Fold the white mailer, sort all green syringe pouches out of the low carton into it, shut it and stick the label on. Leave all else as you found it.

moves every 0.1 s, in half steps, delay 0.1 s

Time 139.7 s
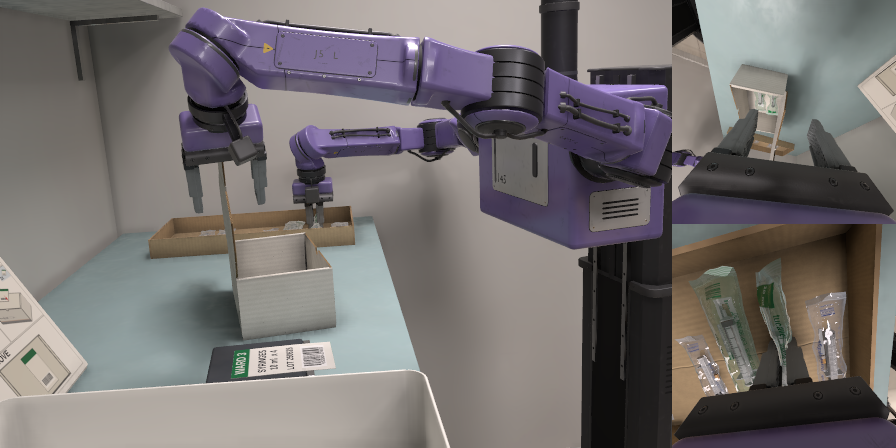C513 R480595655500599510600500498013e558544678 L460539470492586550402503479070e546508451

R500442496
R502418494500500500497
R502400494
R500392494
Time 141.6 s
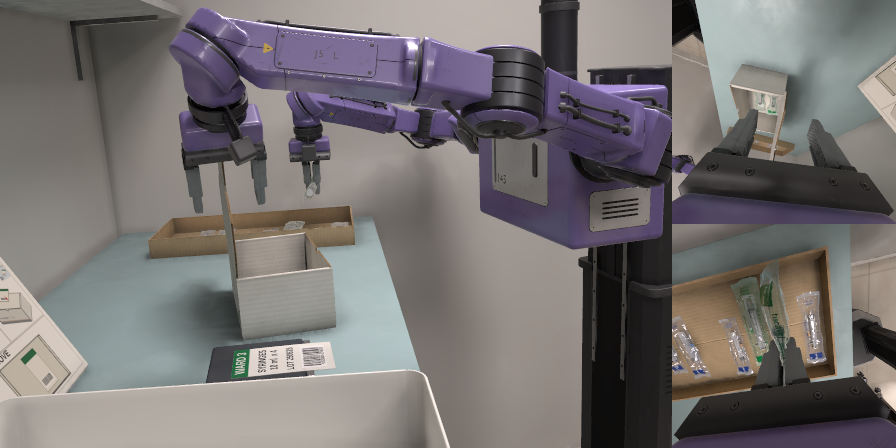C513 R480570653500599510600500498010e554536678 L460539470492586550402503479070e546508451

R485478368500496504500
R485478368498494506500
R485480370498494508500
R485480372498492508500
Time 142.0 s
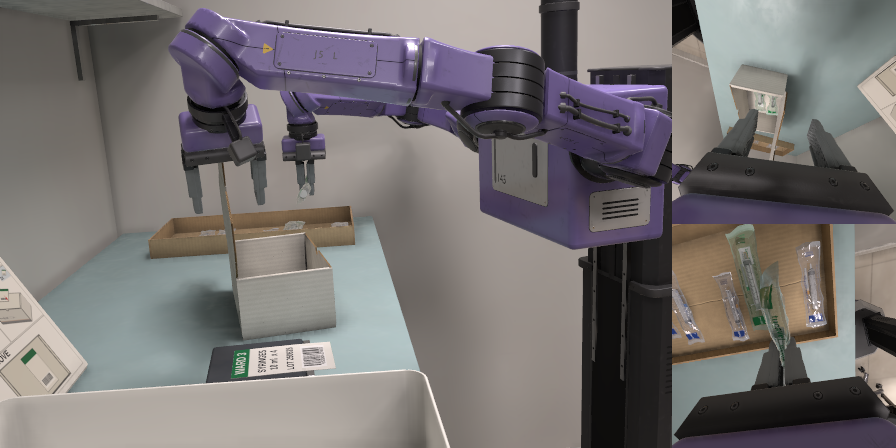C513 R477567630498599511600502500010e545521674 L460539470492586550402504479070e546508451

R485480370498492508500
R485478368496492508500
R485478368496494508500
R483478368496494508497
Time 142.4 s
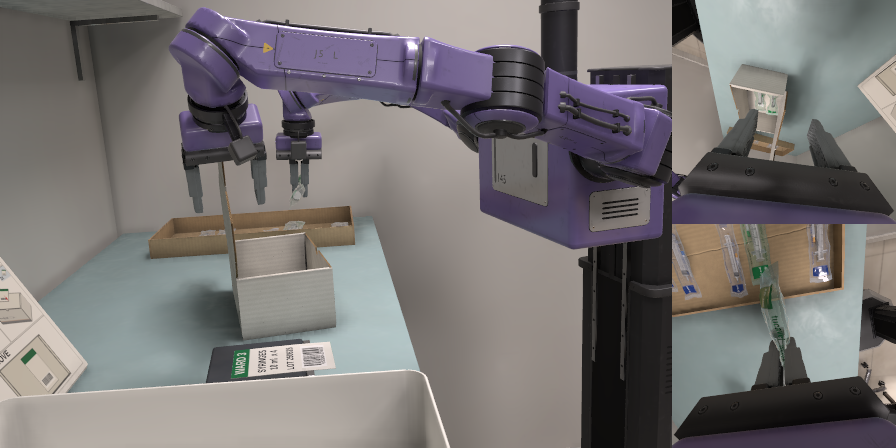C513 R474563607493599510600506504010e534507663 L460539470492586550402503479070e546508451

R483478370498492508500
R483478368496492508500e450460409
R485478368496492508500e454468407
R485478368496494508500e458474403
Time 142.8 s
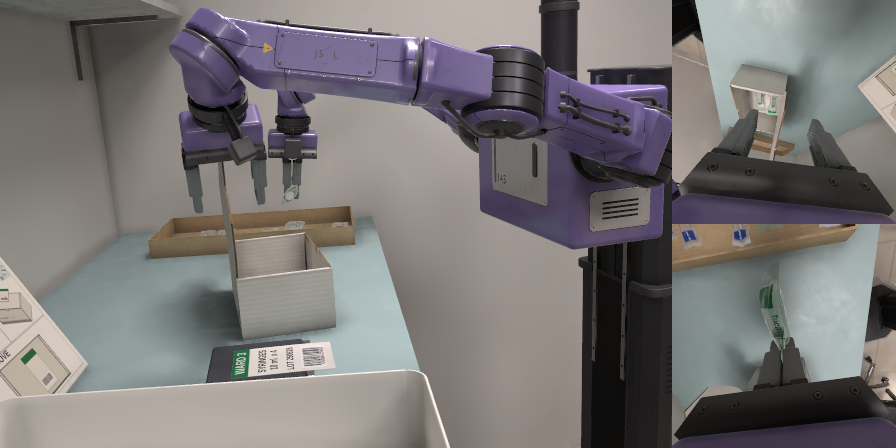C513 R471559584489599509599511508007e525497647 L460539470492586550402503479070e546508451

R485478370498492508496e463476397
R485480370498492508500e467482393
R485484368e473488391
R485490368496494508500e477496387
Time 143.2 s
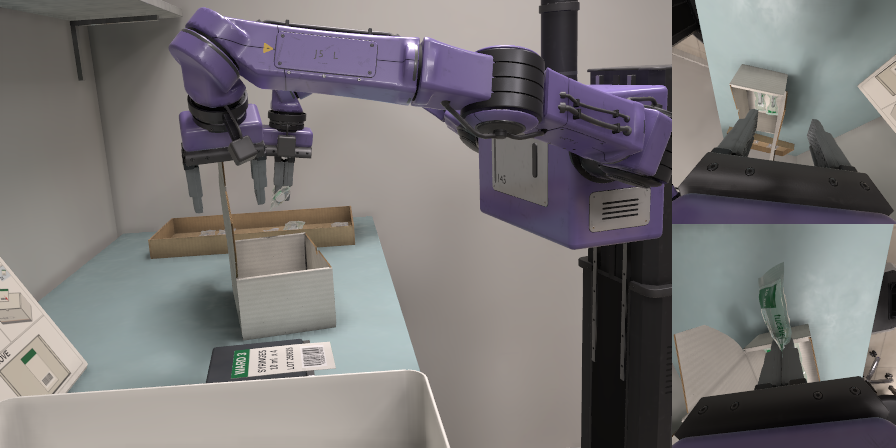C513 R468556560484598507598515513005e518492629 L460539470492586550402503479070e546508451

R485502370496492508500e479506387
R485526378498490510509e481520395
R485554390498490510500e478534407
R482586418498492510509
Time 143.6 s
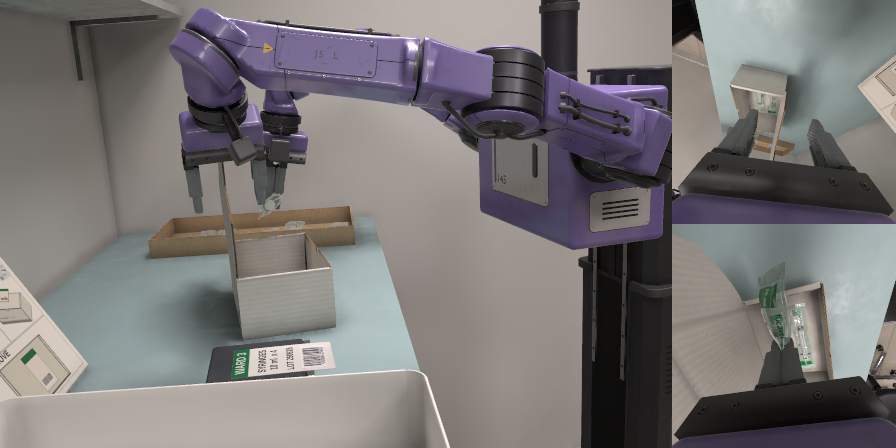C513 R466556537480598506597519516006e514493609 L460539470492586550402503479070e546508451

R481608446496494508500
R483618472496496506500
R484616488e478554481
R488600496e480552487
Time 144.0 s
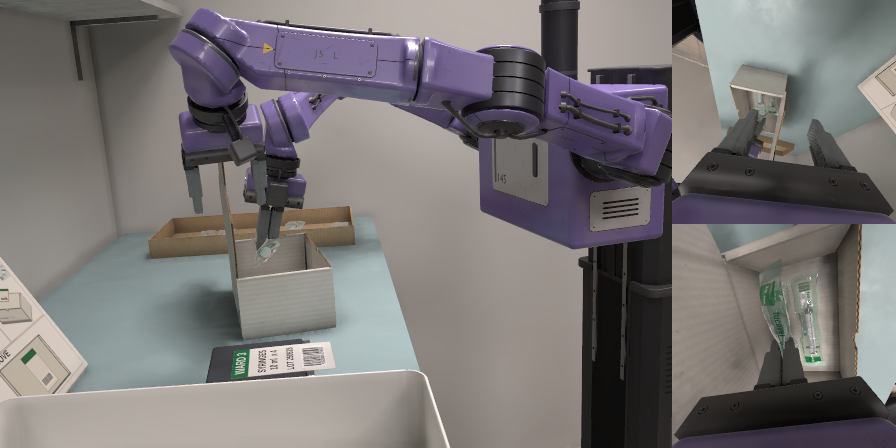C513 R463574525475597504595523520006e510501598 L460539470492586550402503479070e546508451

R490578500e484544492
R494544500
R498518500500500500522
hold
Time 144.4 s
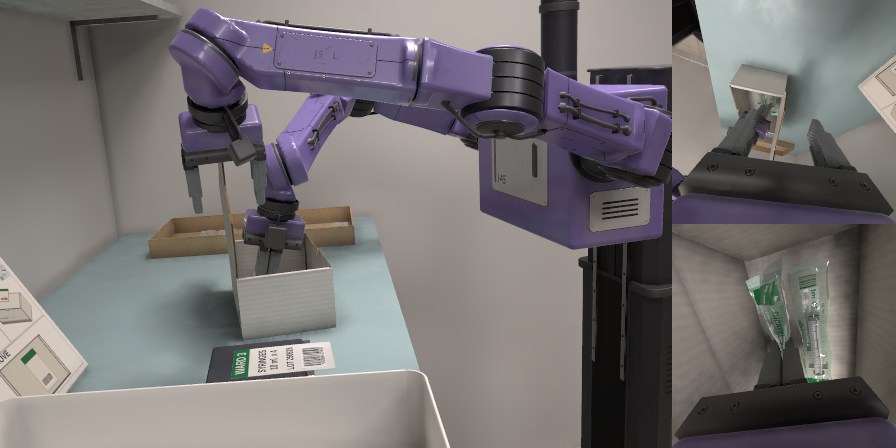C513 R461589525475597503595524520006e507509596 L460539470492586550402504479070e546508451

hold
hold
hold
hold
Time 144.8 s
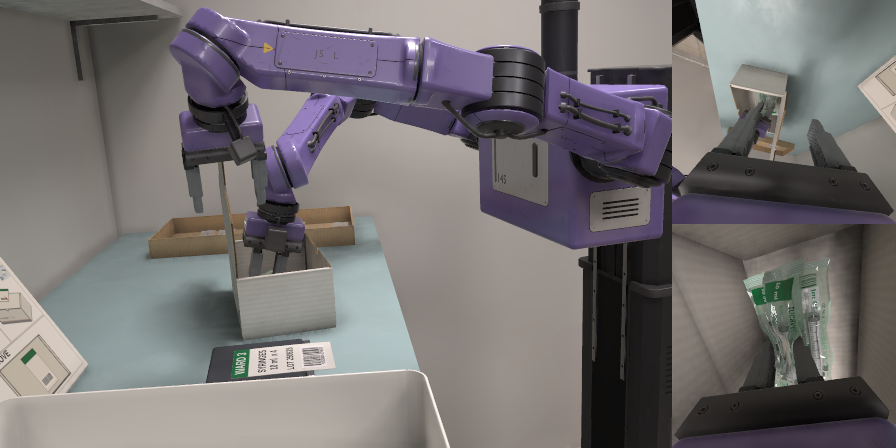C513 R461589525475597503595524520028e507509596 L460539470492586550402503479070e546508451

hold
hold
hold
hold
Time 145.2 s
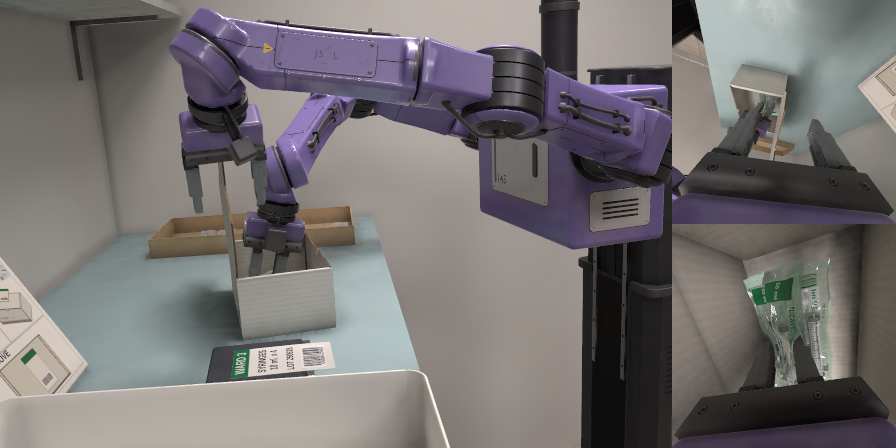C513 R461589525475597503595524520028e507509596 L460539470492586550402503479070e546508451

hold
hold
hold
hold
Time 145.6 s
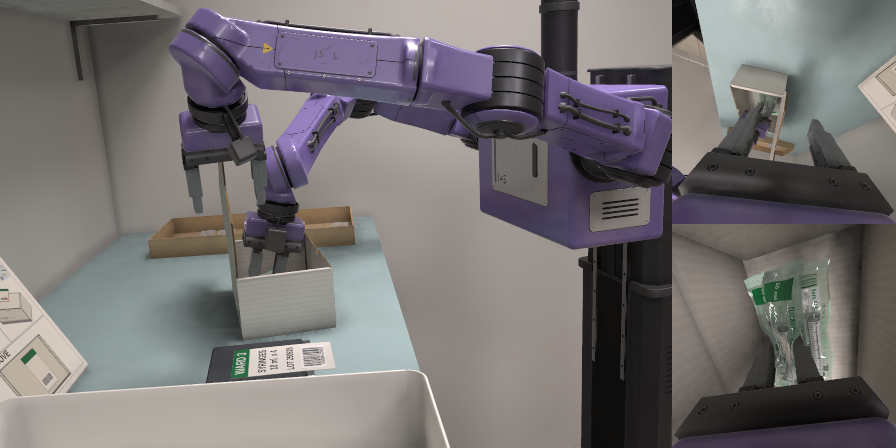C513 R461589525475597503595524520028e507509596 L460539470492586550402504479070e546508451

hold
hold
hold
hold
hold
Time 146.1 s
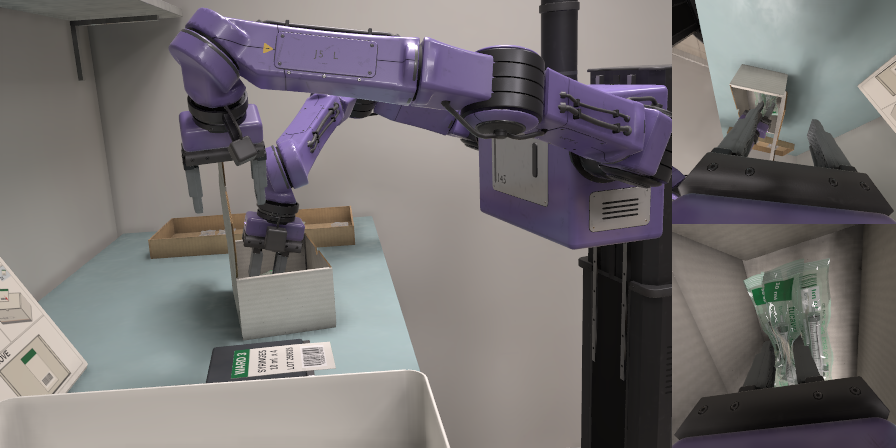C513 R461589525475597503595524520028e507509596 L460539470492586550402503479070e546508451

hold
hold
hold
hold
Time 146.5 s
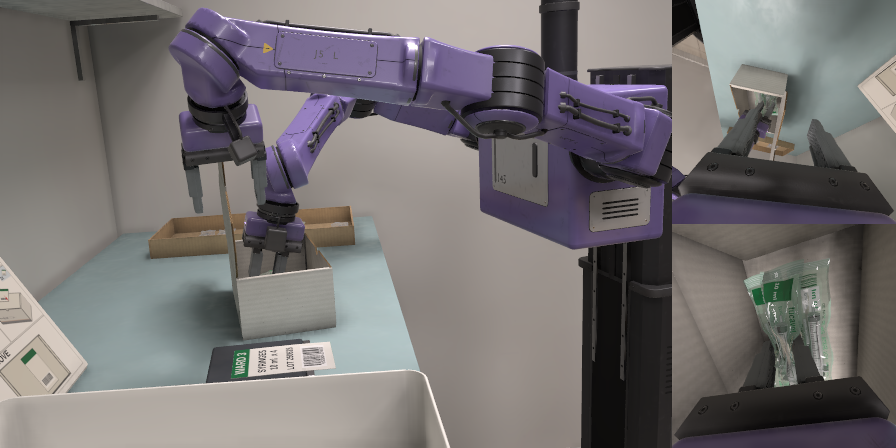C513 R461589525475597503595524520028e507509596 L460539470492586550402503479070e546508451

hold
hold
hold
hold
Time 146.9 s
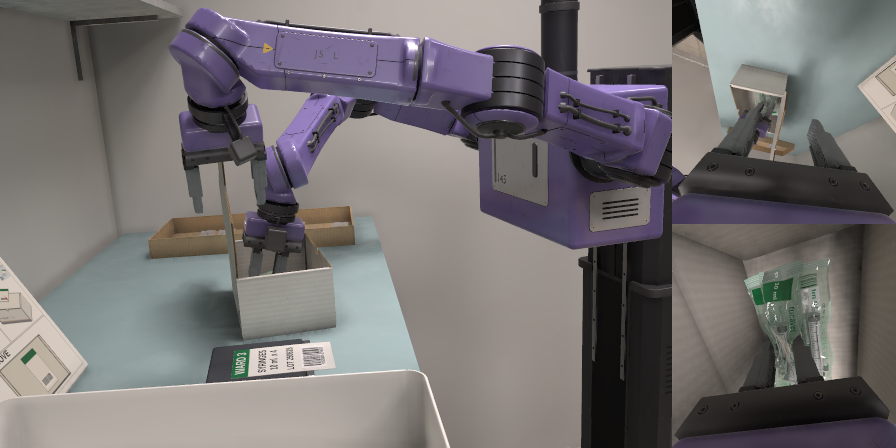C513 R461589525475597503595524520028e507509596 L460539470492586550402503479070e546508451

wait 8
R512454498
R524410501
R532378517500502498500e523434533
R533382541502504494500e523440549
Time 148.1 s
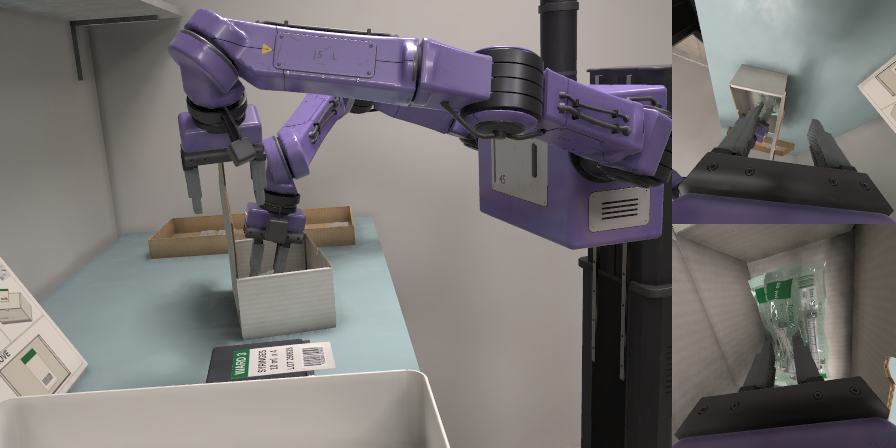C513 R462582524475597503595524520028e509505597 L460539470492586550402504479070e546508451

R524408575502506492500e518452572
R513436602502508490500e518462592
R505468626502508490500e517478606
R501484634502508492500e519490613
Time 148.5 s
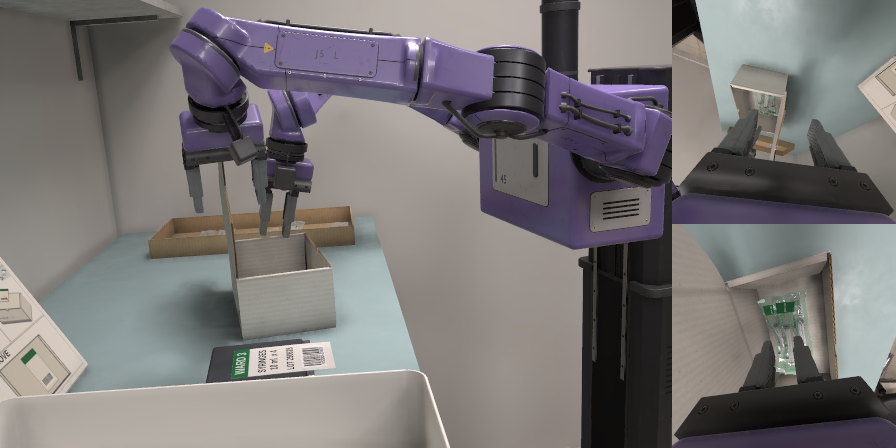C513 R467565535478597504596521517028e512496609 L460539470492586550402503479070e546508451

R500494636502506492500e521502613
R499498636502506492500e525508609
R499498636502506492500e531514605
R496498638502508492500e535518599
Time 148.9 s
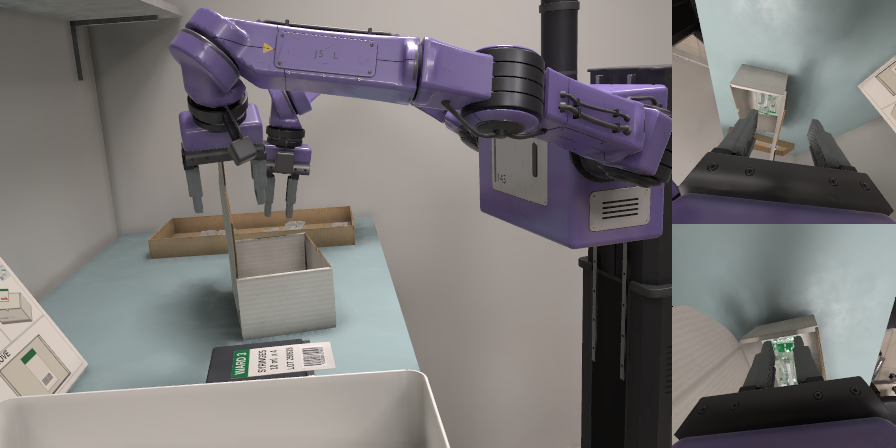C513 R467563559483598506598516514028e516495629 L460539470492586550402504479070e546508451

R496498638502506492500e540522595
R496500638502506492500e542526589
R498500636504506492500e544532583
R498502636504506492500e546538579
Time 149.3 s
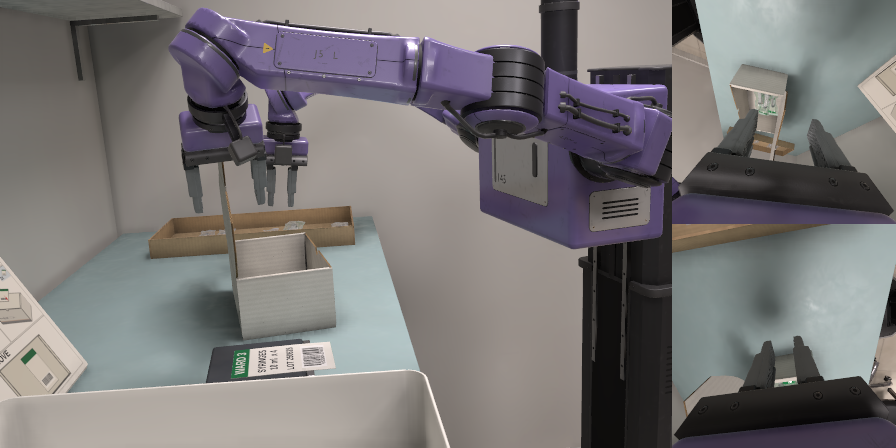C513 R466562584487599507599512510028e523499647 L460539470492586550402504479070e546508451

R498506636504508492500e546540571
R496512636502508492500e546546567
R496516636502506492500
R496520636502506492516
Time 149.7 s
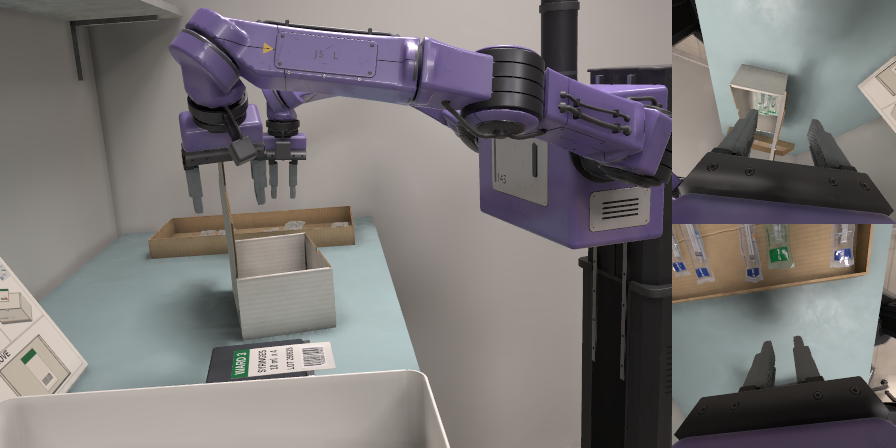C513 R466563608492599508600507506028e531506660 L460539470492586550402504479070e546508451

R497522634504506492500
R499524634504506494500
R497526634502506494500
R497530632502506494500
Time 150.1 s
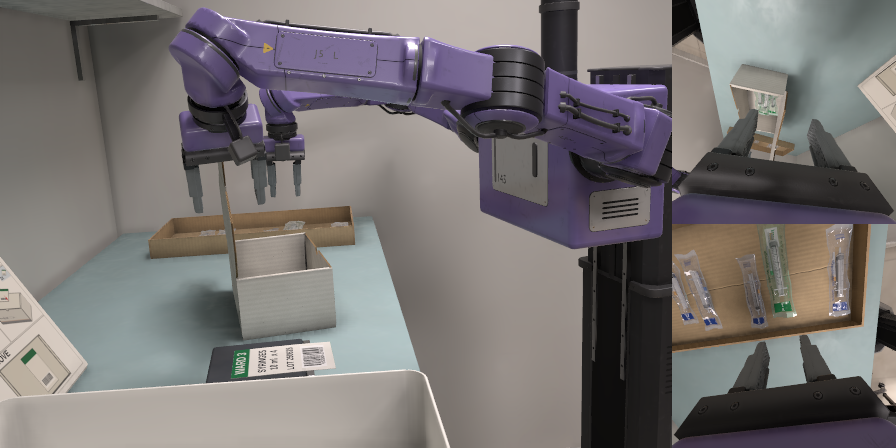C513 R465567632497600509600503502044e539515669 L460539470492586550402504479070e546508451

R497544624
R497554610
R498544572
R499522536
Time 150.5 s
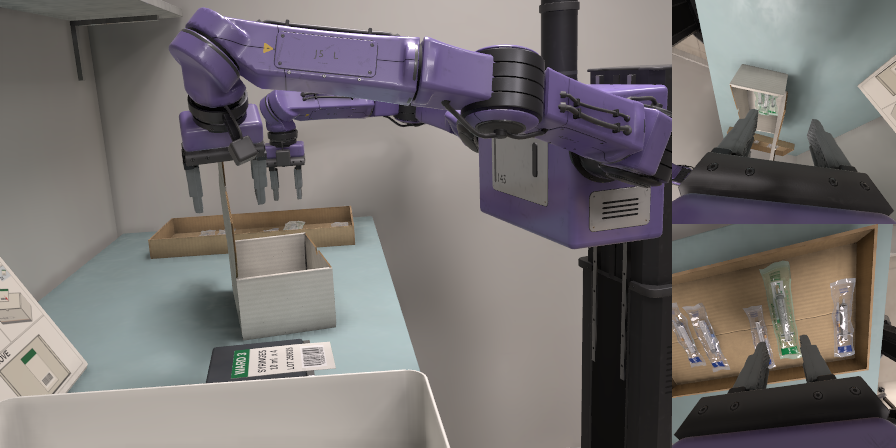C513 R464574654500600510600500500044e544523674 L460539470492586550402503479070e546508451

hold
R502500500
hold
hold
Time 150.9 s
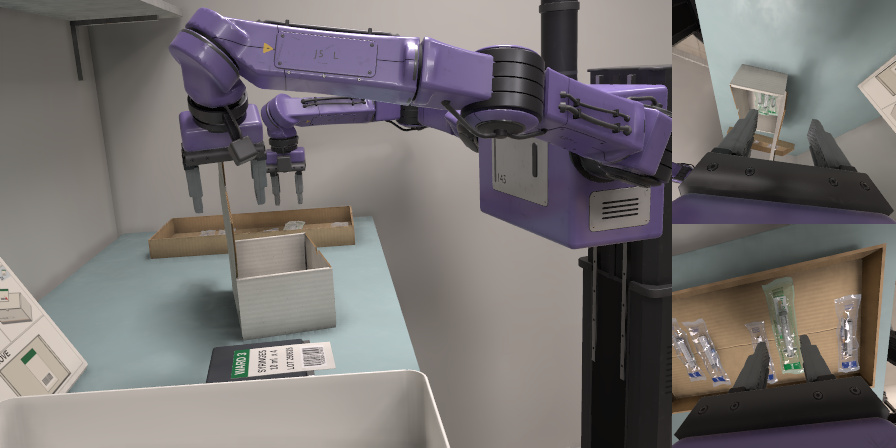C513 R464576658500599510600500500044e545524674 L460539470492586550402503479070e546508451

R500536494500502500500
R500572490500504500500
R502590490
R502580496
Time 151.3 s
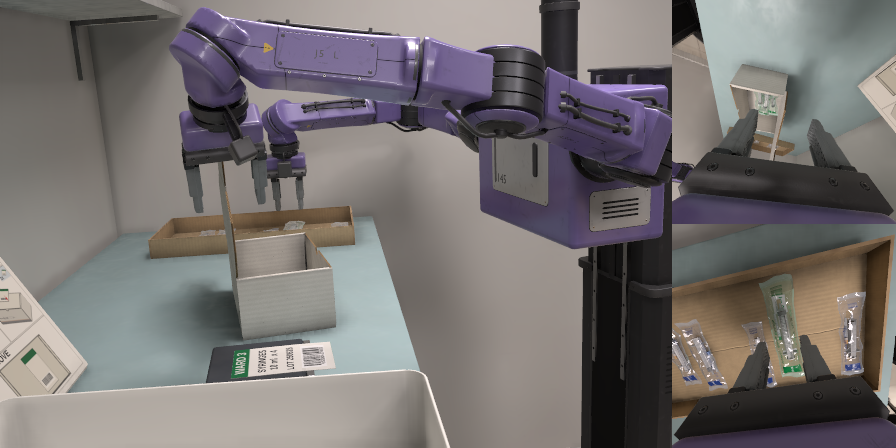C513 R464582657500599510600500499044e545525674 L460539470492586550402503479070e546508451

R502560498
R502544500
R500524500
hold
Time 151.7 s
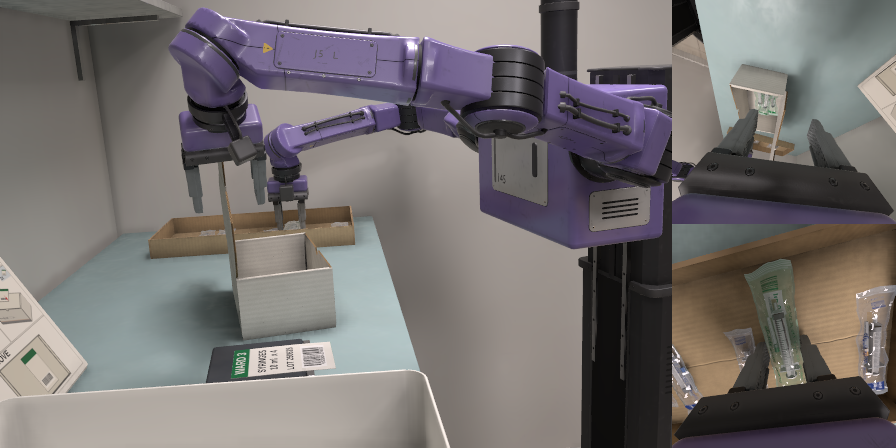C513 R465594657500599510600500498044e544526674 L460539470492586550402503479070e546508451

hold
hold
R500504504500500500497
hold
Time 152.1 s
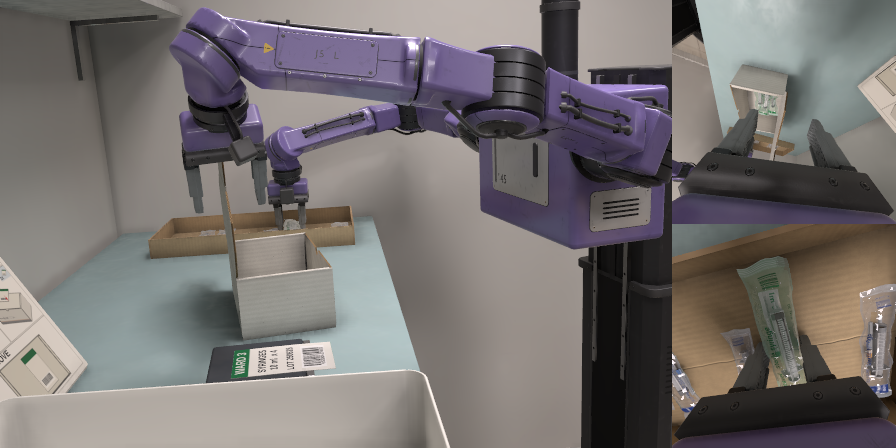C513 R465595656500599510600500498044e544526674 L460539470492586550402503479070e546508451

R500502502500500500497
hold
R500502502502500500497
hold
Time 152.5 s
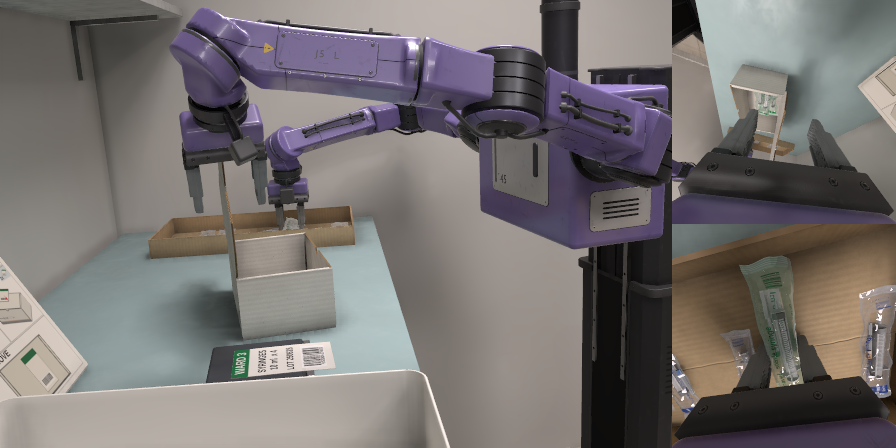C513 R465595657500600510600500498039e544526674 L460539470492586550402503479070e546508451

R500502502500500500497
hold
R500502500500500500497
hold
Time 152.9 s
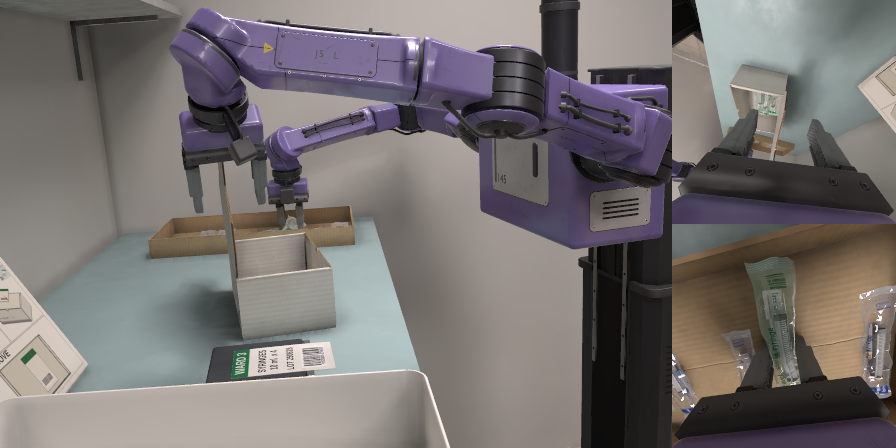C513 R465595657500599510600500498033e544526674 L460539470492586550402503479070e546508451

R500502500500500500497
hold
R500502502500500500497
hold
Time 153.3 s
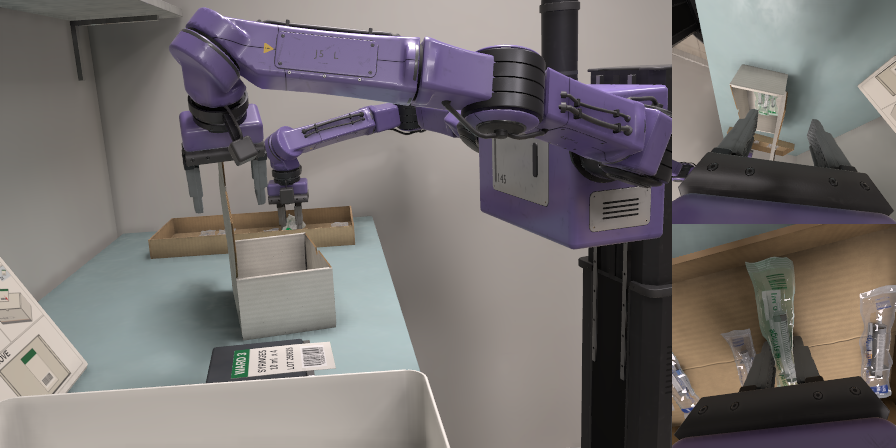C513 R465595657500599510600500498028e544526674 L460539470492586550402503479070e546508451

R500502500500500500497
hold
R500502500500500500497
hold
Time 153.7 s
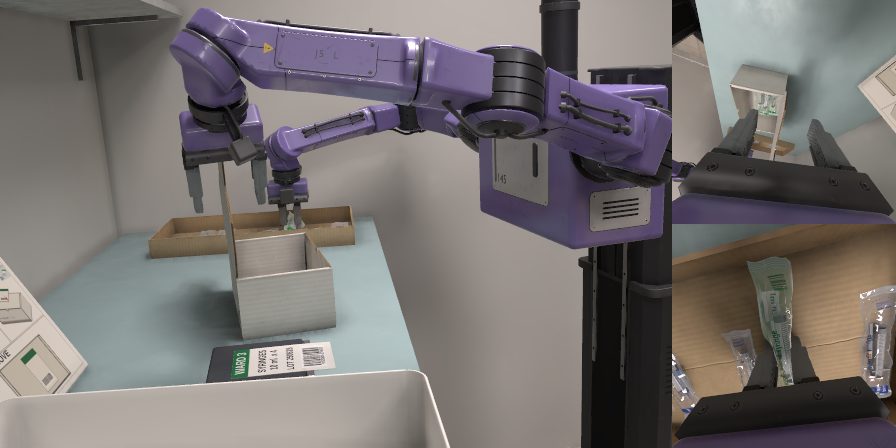C513 R465595657500600510600500498022e544526674 L460539470492586550402503479070e546508451

R500502502502500500497
hold
R500492500
R500474498500500500497
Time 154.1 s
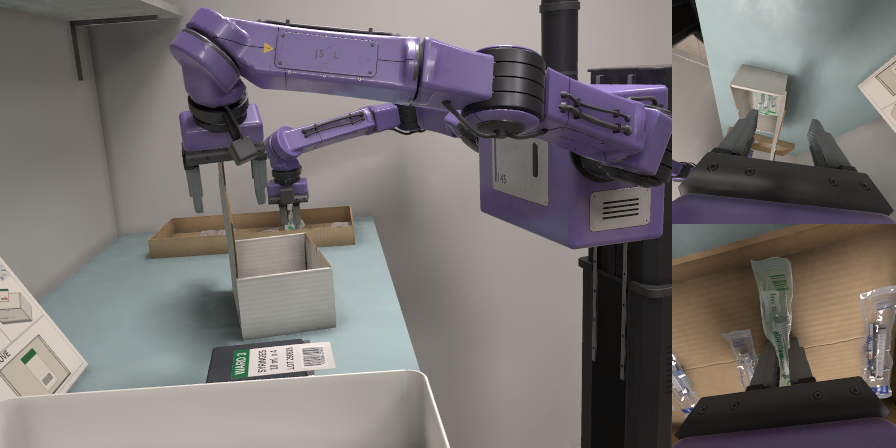C513 R465595657500599511600500498018e544526674 L460539470492586550402503479070e546508451

R500446496
R500418496
R502398494
R500388494e500484498
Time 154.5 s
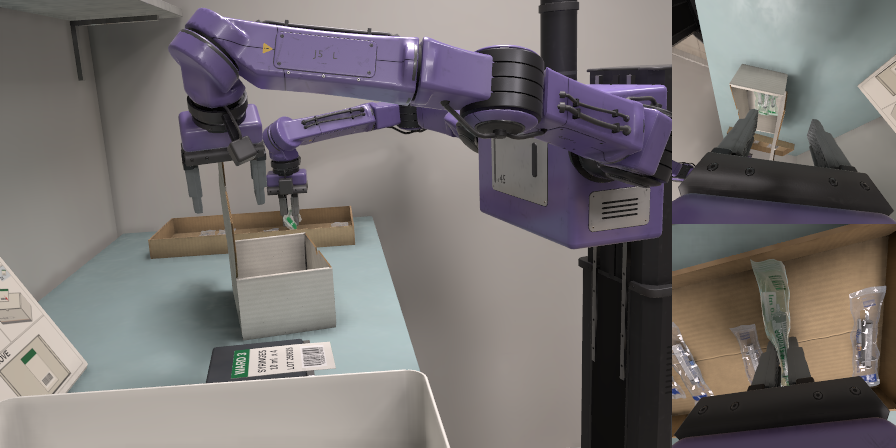C513 R464587656500599510600500498015e545526674 L460539470492586550402504479070e546508451

R500408494500500500497e500488498
R500446498500500500496
hold
hold
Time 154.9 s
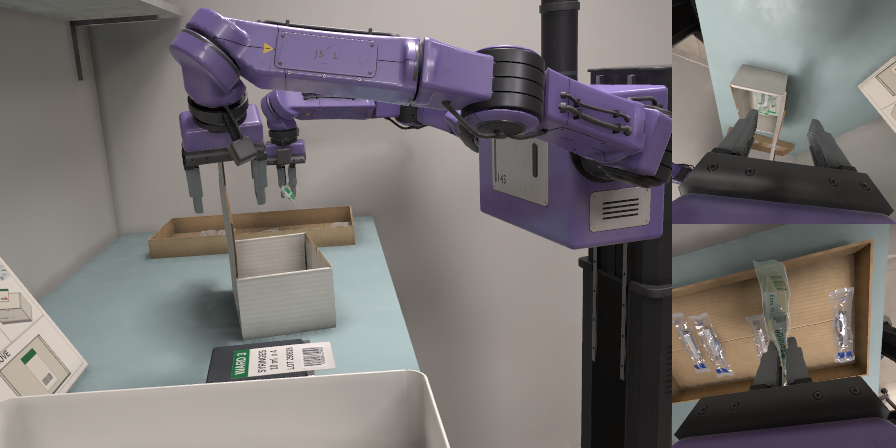C513 R465571655499599510600501498013e545523674 L460539470492586550402504479070e546508451

hold
hold
hold
hold
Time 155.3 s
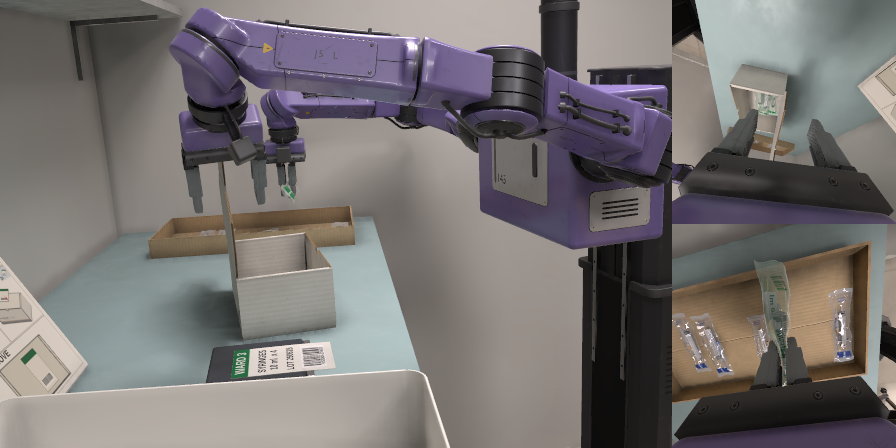C513 R465571656500599510600500498012e545523674 L460539470492586550402503479070e546508451

hold
hold
hold
hold
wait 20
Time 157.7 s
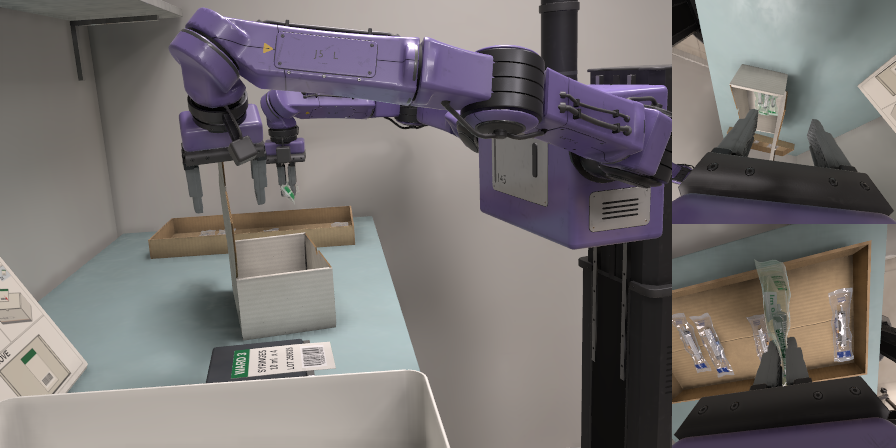C513 R465571656500599510600500498012e545523674 L460539470492586550402503479070e546508451

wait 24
R503494454
R506488410
R509482376500498500500
R511482370500496498500
